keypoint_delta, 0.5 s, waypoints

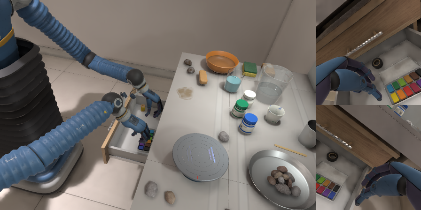R -43 819 672, 1 99 16, 94 4 -33, 29, tips 15 20 144, 23 63 142, 6 64 142, -10 65 137. L 16 883 877, -5 99 -15, -100 -4 6, 30, tips 15 -19 145, 23 -64 142, 6 -64 142, -10 -65 137. Camera 1011, 4 68 73, 100 -6 0

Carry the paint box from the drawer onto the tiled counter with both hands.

R523585518506501498497500501t500499500i500500500m500501501r500500500 L499587494496499500505500499t500500500i501500500m500500500r500500500
